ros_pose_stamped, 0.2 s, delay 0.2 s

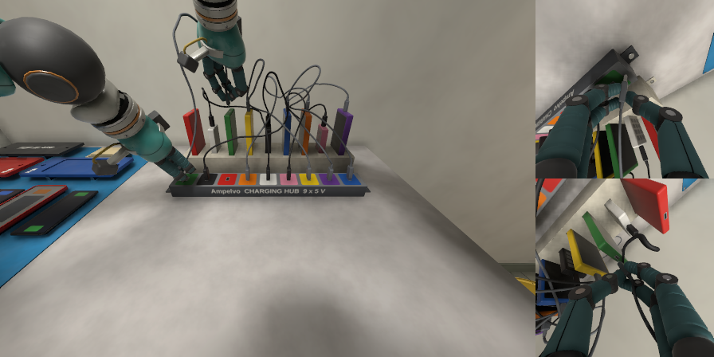R 644 87 194, 62 9 -78, 42 80 43, 0, tips 0 -6 144, 12 7 148, -12 -2 143. L 545 190 61, 57 -8 -82, 58 74 33, 1, tips 0 7 144, 12 -11 146, -12 -11 146. Base. Head 0 33. Camera 197 0 257, 84 0 -54, 0 -100 0
right_pose: {position: {x: 0.6436, y: 0.0867, z: 0.1942}, orientation: {x: 0.284, y: 0.899, z: 0.145, w: 0.299}}
right_gripper: {position: 0.0000}
right_thumb: {thumb_x: 0.0000, thumb_y: -0.0062, thumb_z: 0.1441}
right_index: {index_x: 0.0115, index_y: 0.0071, index_z: 0.1477}
right_middle: {middle_x: -0.0115, middle_y: -0.0024, middle_z: 0.1428}
left_pose: {position: {x: 0.5450, y: 0.1901, z: 0.0612}, orientation: {x: 0.351, y: 0.886, z: 0.070, w: 0.295}}
left_gripper: {position: 0.0013}
left_thumb: {thumb_x: 0.0000, thumb_y: 0.0074, thumb_z: 0.1440}
left_index: {index_x: 0.0115, index_y: -0.0109, index_z: 0.1460}
left_middle: {middle_x: -0.0115, middle_y: -0.0111, middle_z: 0.1464}
base: {forward: 0.0000, left: 0.0000, turn_left: 0.000}
head: {pan: -0.001, tilt: 0.576}

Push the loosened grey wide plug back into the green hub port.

right_thumb: {thumb_x: 0.0000, thumb_y: 0.0214, thumb_z: 0.1254}
right_index: {index_x: 0.0115, index_y: -0.0219, index_z: 0.1306}
right_middle: {middle_x: -0.0115, middle_y: -0.0176, middle_z: 0.1339}
left_pose: {position: {x: 0.5452, y: 0.1901, z: 0.0623}, orientation: {x: 0.336, y: 0.888, z: 0.069, w: 0.305}}
left_gripper: {position: 0.0000}
left_thumb: {thumb_x: 0.0000, thumb_y: -0.0245, thumb_z: 0.1221}
left_index: {index_x: 0.0115, index_y: 0.0159, index_z: 0.1313}
left_middle: {middle_x: -0.0115, middle_y: 0.0189, middle_z: 0.1294}
base: {forward: 0.0000, left: 0.0000, turn_left: 0.001}
head: {pan: -0.002, tilt: 0.575}
